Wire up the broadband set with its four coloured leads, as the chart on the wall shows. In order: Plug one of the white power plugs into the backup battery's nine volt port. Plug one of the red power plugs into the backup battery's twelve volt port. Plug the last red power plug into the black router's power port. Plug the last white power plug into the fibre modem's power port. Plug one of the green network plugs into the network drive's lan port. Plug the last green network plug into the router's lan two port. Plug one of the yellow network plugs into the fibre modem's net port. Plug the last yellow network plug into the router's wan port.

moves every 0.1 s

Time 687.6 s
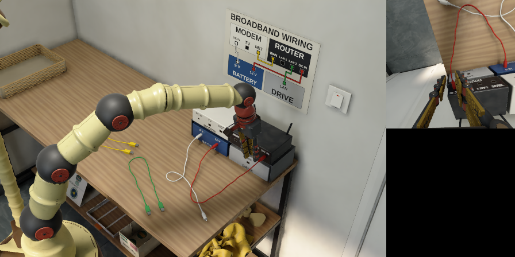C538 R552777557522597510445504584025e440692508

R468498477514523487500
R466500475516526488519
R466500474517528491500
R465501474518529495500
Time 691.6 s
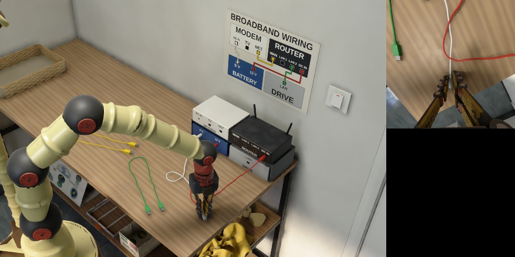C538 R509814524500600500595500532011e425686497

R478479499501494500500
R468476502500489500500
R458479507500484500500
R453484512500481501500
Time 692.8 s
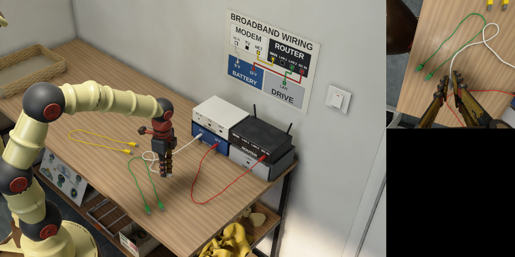C538 R474796556500600500534500594011e400677498

R494484547501472501500
R497485547501472500500
R501486547501471500500
R506488547501472500500
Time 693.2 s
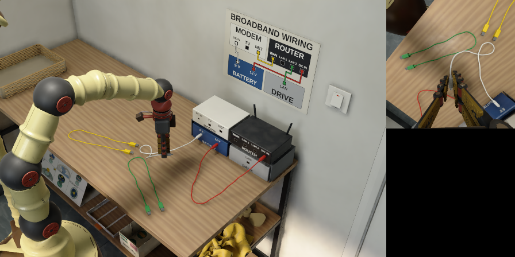C538 R473789578500600499488501599011e405679506

R513490547501473501500
R518491546501473500500
R523493545501474500500
R525495544501476500500
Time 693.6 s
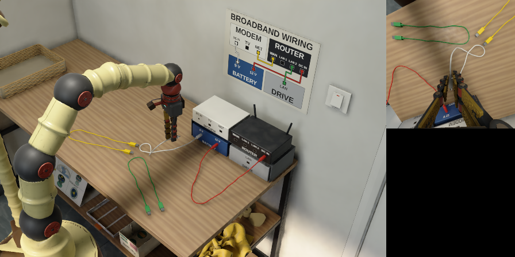C538 R481787598499600499452500588011e414684520

R528497542501478500500
R529499540501480499500
R527500534501484499500
R523502527501488499500
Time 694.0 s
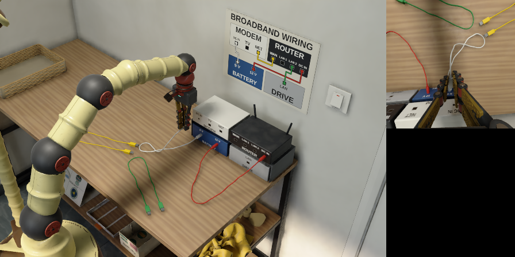C538 R491787613499600499432500573011e425694534

R517501518501493499500
R511500510501497499500
R505498504501499499500
R502499501
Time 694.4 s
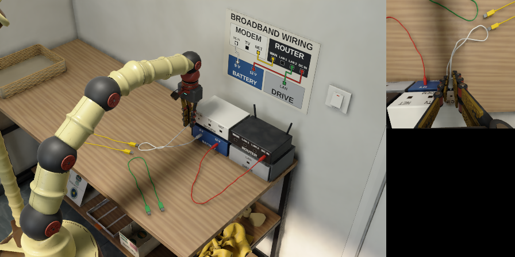C538 R496788619499600500427500568011e429699539

hold
hold
hold
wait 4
R501497500500499500500
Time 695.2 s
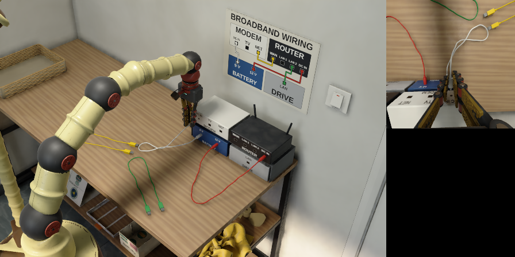C538 R497788620500600500427500568011e430699539

R502497501
R502498501500499500500
R502498501
R502497501501499500500
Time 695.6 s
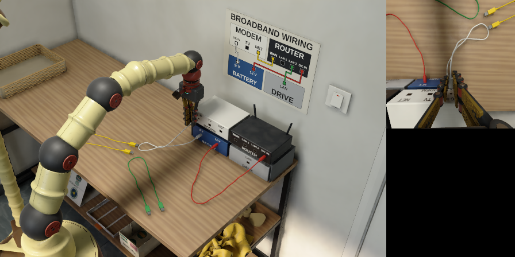C538 R498788621500600500426500567011e431700540

R502497502
R503498502
R504498503
R504498503
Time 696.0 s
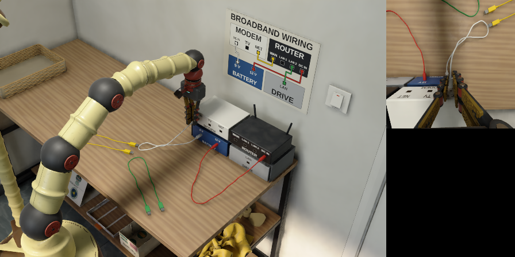C538 R500788622500600500425500566011e432701541

R503498503
R503498503
R504498504
R505498504
